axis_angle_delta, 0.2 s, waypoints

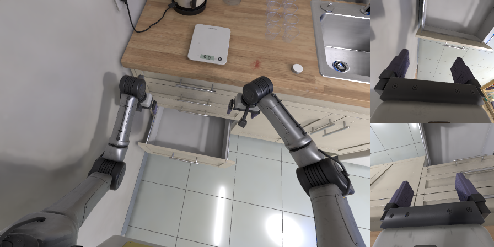R 565 -174 823, 0 0 -100, 0 100 0, 94. L 511 265 795, 0 0 -100, 0 -100 0, 94. Base. Camera 215 11 1467, 36 7 -93, 19 -98 0

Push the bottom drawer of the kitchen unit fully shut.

right position: 0.0 0.0 -2.1
left position: 0.0 0.0 -2.0
